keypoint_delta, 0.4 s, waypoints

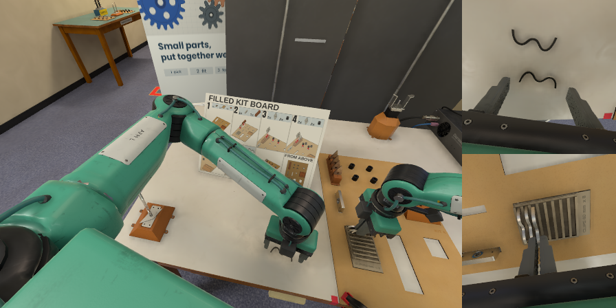R 370 554 260, 0 100 0, -19 0 -98, 4. L 143 570 209, 1 100 0, 92 -1 -39, 83. Base. Camera 1387, 0 70 72, 100 0 0

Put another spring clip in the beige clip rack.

R500503501499500495501500504 L499505499501500500501501501
